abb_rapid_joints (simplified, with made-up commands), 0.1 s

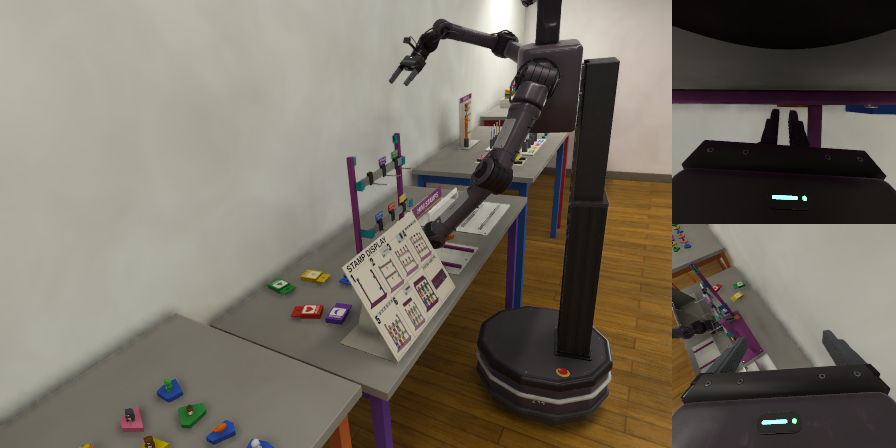R joints 116 60 -94 90 -59 23 83, 629 -223 581, 51 54 -66, 75 -66 4, 110. L joints 20 32 -58 44 20 14 -127, 613 320 22, 90 -18 -39, 22 97 7, 13. Torso joints 847. Base. Camera 39 1716 800, 41 -82 -39, -91 -40 -11
T_ROB_R: MoveAbsJ [115.8,60.1,-93.6,89.5,-59.3,22.8,83.4], v10, fine, tool0;
T_ROB_R: g_MoveTo 110.0;
T_ROB_L: MoveAbsJ [20.4,32.3,-58.1,44.5,20.3,14.2,-126.7], v10, fine, tool0;
T_ROB_L: g_MoveTo 13.3;
Set_torso [847.3];
Set_base [0.0,0.0,0.0];

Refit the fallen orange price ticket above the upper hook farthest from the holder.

T_ROB_R: MoveAbsJ [115.9,60.2,-93.6,89.7,-59.3,22.8,83.5], v10, fine, tool0;
T_ROB_L: MoveAbsJ [23.1,29.6,-58.3,39.6,19.0,15.6,-126.7], v200, fine, tool0;
Set_base [0.1,0.1,0.0];
